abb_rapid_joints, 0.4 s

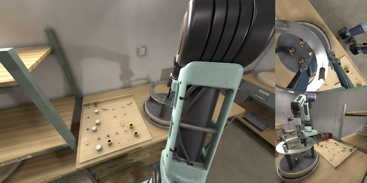R joints 24 13 -11 108 0 57 -102, 396 -251 220, 2 -6 -100, -92 38 -4, 37. Torso joints 350. Base. Camera 3 107 680, 75 -25 -61, -31 -95 0
MoveAbsJ [23.6,12.8,-10.8,107.9,0.3,56.9,-101.8], vmax, fine, tool0;
g_MoveTo 36.8;
Set_torso [350.0];
Set_base [0.0,0.0,0.0];

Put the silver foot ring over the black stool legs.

MoveAbsJ [23.7,12.4,-10.7,109.7,0.5,54.2,-102.0], vmax, fine, tool0;
g_MoveTo 0.0;
Set_base [0.0,0.1,0.0];
